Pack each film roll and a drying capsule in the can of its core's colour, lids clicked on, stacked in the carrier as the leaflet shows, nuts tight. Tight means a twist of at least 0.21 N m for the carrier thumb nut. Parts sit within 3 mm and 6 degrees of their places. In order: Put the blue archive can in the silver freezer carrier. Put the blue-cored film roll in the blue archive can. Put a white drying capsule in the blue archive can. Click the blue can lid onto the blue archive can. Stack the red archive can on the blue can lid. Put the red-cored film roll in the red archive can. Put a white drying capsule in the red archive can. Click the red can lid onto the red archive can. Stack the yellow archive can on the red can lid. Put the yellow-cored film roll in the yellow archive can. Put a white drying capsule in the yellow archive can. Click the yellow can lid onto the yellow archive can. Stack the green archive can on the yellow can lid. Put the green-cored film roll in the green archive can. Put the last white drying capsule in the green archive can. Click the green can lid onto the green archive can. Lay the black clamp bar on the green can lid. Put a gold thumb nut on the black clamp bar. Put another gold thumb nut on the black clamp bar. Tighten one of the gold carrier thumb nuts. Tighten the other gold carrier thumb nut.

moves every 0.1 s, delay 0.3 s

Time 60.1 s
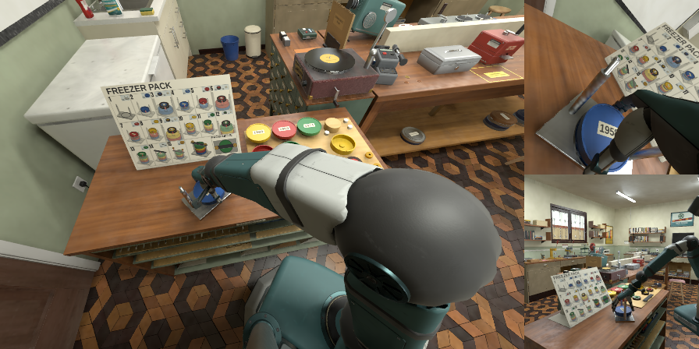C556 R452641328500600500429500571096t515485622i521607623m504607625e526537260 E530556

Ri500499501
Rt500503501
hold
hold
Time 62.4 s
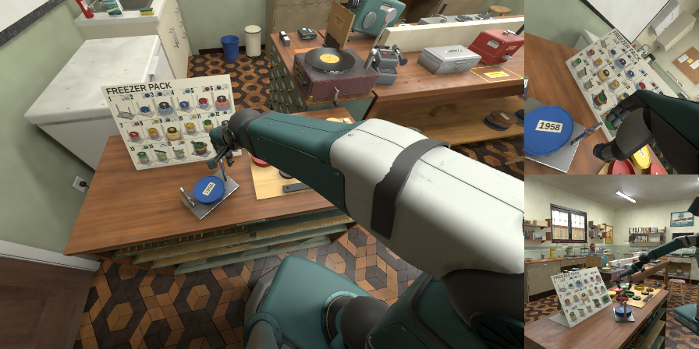C556 R472612343494599508444490582042t515514625i521572626m504571626e541531249 E530556

R547519519506510502500t500503499i500495499m500497499
R543521515505510502500t501509497i500492497m500495498
R530522510503507501500t500504499i500498499m500498499
R517520505502503500500t501511497i500495498m500497499
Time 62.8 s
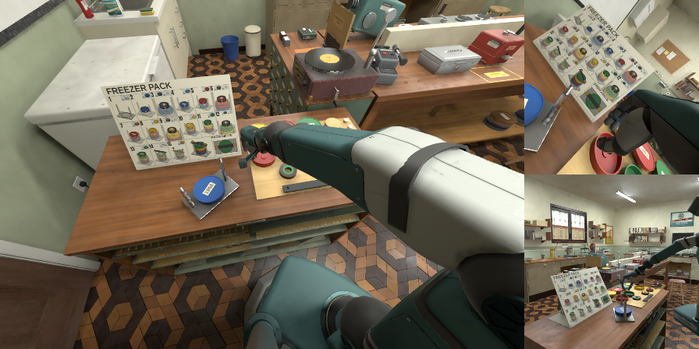C556 R491619353492598517458481589021t515527625i521562626m504562626e544531249 E530556

R508513503t501516495i499492497m501496498
R504504501t502518494i499489496m501495498
Rt499493503i500507503m500503502
R501500500i501508503
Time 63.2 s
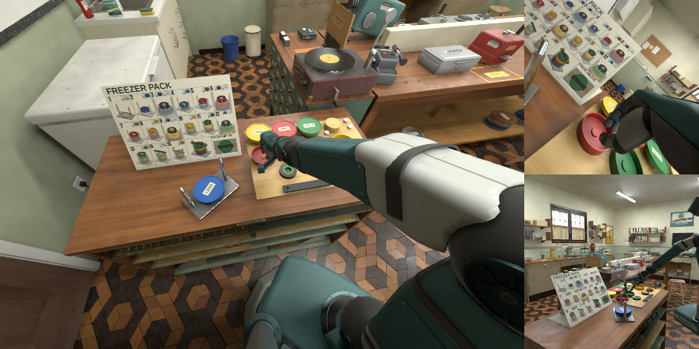C556 R503628357492597523468476592009t515534623i521557624m504559624e544532253 E530556

hold
hold
Rm500501500
hold
